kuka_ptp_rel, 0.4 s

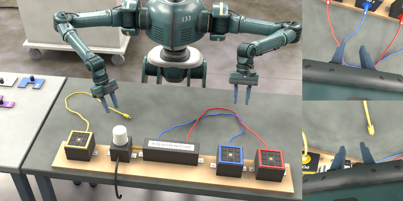R joints 108 65 -119 114 -88 49 -2, 467 -234 82, 30 34 -89, -75 66 0, 36. L joints 102 76 -94 123 -104 76 49, 457 318 171, 47 -1 -88, -1 -100 1, 36. Torso joints 382. Base. Camera 1657 130 1185, -75 -12 -65, -14 99 -2

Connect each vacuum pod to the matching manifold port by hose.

R: PTP_REL {A1 -4.69, A2 1.13, A3 -0.69, A4 5.01, A5 -2.52, A6 -4.13, A7 -5.93}
L: PTP_REL {A1 -0.04, A2 0.22, A3 -0.06, A4 0.06, A5 -0.06, A6 -0.13, A7 -0.13}
SET_torso({t1 1.4})
